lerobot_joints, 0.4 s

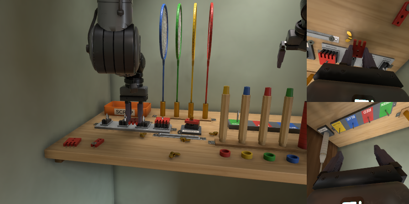R joints -2 18 1 123 -70 -79 88, 460 -256 268, 57 -8 -82, 16 99 2, 94. L joints -10 -2 14 97 -18 -87 9, 363 303 60, 0 0 -100, -7 100 0, 32. Torso joints 533. Base. Camera -450 80 318, 96 18 -22, 19 -98 1
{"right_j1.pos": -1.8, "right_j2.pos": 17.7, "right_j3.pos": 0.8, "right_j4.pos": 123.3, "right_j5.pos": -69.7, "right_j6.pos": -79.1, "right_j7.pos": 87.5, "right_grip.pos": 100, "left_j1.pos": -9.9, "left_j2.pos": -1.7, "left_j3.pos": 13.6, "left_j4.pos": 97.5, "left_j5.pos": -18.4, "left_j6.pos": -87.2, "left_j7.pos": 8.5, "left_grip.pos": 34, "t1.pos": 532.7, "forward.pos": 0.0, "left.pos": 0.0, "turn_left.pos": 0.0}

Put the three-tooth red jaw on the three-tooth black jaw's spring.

{"right_j1.pos": -2.0, "right_j2.pos": 17.6, "right_j3.pos": 0.9, "right_j4.pos": 123.3, "right_j5.pos": -69.8, "right_j6.pos": -79.1, "right_j7.pos": 87.5, "right_grip.pos": 100, "left_j1.pos": 2.7, "left_j2.pos": 1.4, "left_j3.pos": 19.1, "left_j4.pos": 85.8, "left_j5.pos": -20.7, "left_j6.pos": -88.9, "left_j7.pos": 2.1, "left_grip.pos": 1, "t1.pos": 532.8, "forward.pos": 0.0, "left.pos": 0.0, "turn_left.pos": 0.0}
